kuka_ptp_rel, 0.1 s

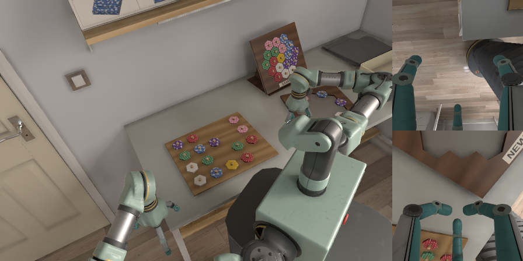R joints 83 103 -82 124 -123 109 26, 257 -507 861, 0 0 -100, -76 65 0, 23, tips 0 -20 132, 17 10 132, -17 9 132. L joints 96 56 -75 127 -122 131 -64, 375 252 959, 0 0 -100, 0 -100 0, 142, tips 0 82 147, 71 -41 147, -71 -41 147. Torso joints 264. Base. Camera -57 435 1781, 51 -50 -70, -78 -61 -14

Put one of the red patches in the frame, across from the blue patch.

R: PTP_REL {A1 -0.24, A2 -4.66, A3 0.73, A4 0.33, A5 -0.75, A6 1.15, A7 4.04}
R: GRIP(23.5)
